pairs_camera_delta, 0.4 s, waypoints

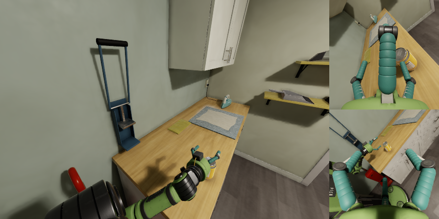R 440 258 125, -28 -18 94, 96 -10 26, 102. L 213 220 547, 64 -16 75, 70 52 -49, 102. Camera 631, 0 -90 -43

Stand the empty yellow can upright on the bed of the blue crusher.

R: position x=+0 y=+0 z=+0 | L: position x=-16 y=+93 z=-2 rotation rx=-12.1 ry=-10.9 rz=+23.8
